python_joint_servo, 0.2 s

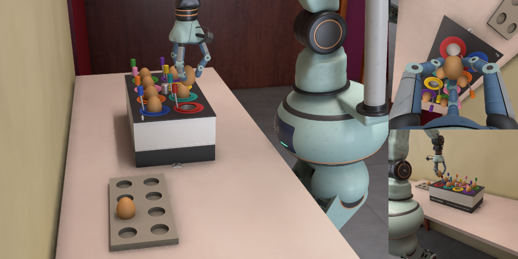R joints 2 3 124 0 46 -1, 352 -13 247, 0 0 -100, 100 -3 0, 38, tips 0 -27 147, 23 14 147, -23 13 147. Torso joints 284. Base. Camera 589 1263 655, -18 -90 -41, -98 20 -1
arm.servo_j([0.035, 0.049, 2.170, 0.005, 0.798, -0.010])
arm.gripper.move(0.038)
arm.move_thumb(0.000, -0.027, 0.147)
arm.move_index(0.023, 0.014, 0.147)
arm.move_middle(-0.023, 0.013, 0.147)
torso.move(0.284)
base.move(0.000, 0.000, 0.000)

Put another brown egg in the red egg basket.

arm.servo_j([0.032, 0.136, 2.220, -0.004, 0.660, -0.002])
arm.gripper.move(0.023)
arm.move_thumb(0.000, -0.019, 0.145)
arm.move_index(0.014, 0.008, 0.143)
arm.move_middle(-0.015, 0.008, 0.144)
